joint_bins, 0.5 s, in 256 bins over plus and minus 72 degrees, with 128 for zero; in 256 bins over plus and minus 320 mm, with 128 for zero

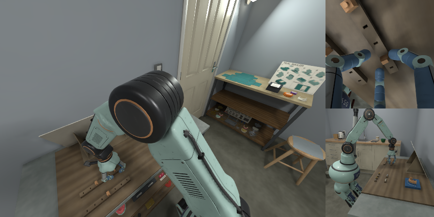R joints -24 21 111 -6 39 88, 391 187 40, -1 0 -100, 50 -86 -1, 36, tips 0 -26 146, 23 13 147, -22 13 147. Torso joints 239. Base. Camera 41 154 650, 60 -51 -61, -64 -77 0

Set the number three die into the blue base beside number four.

128 128 128 128 128 128 37 128 131 128 128 128 128 131 127 128 128 128 128 128
